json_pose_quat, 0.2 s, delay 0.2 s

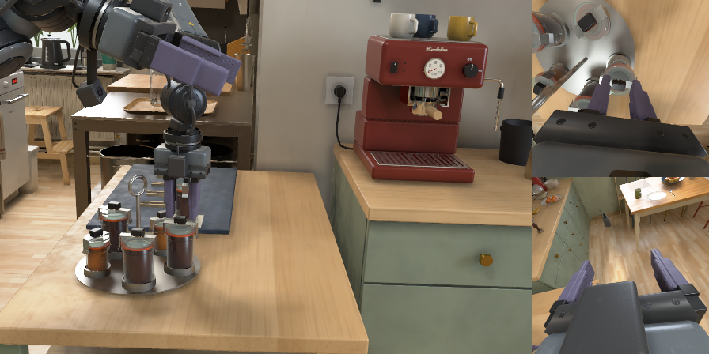R 526 -291 1227, 93 -9 -36, -10 -100 1, 94. L 437 109 924, -1 0 -100, 99 -13 -1, 33. Base. Camera 563 -953 1302, 2 96 -28, 100 -1 4
{"right": {"position": [0.526, -0.291, 1.227], "rotation": [0.030, 0.824, -0.039, 0.565], "gripper": 0.094}, "left": {"position": [0.437, 0.109, 0.924], "rotation": [0.002, -0.752, -0.660, 0.002], "gripper": 0.033}, "base": [0.000, 0.000, 0.000]}

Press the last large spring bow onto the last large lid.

{"left": {"position": [0.474, 0.155, 0.959], "rotation": [0.002, -0.752, -0.659, 0.001], "gripper": 0.073}}
